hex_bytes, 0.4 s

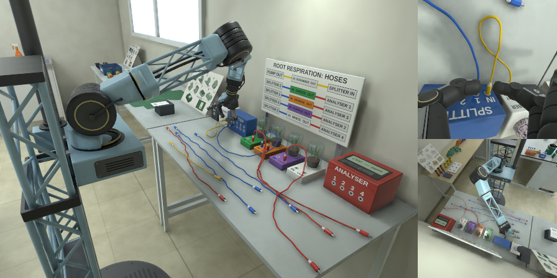R 95 562 1451, -15 95 29, -62 -32 72, 18, tips 0 -22 158, 30 119 162, 0 20 160, -30 125 157. Base. Camera 659, 0 43 90, 100 0 0

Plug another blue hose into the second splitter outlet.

B52BB67EC9218A72B7DA88007E47FF8007FC80C800812800800800800800800800
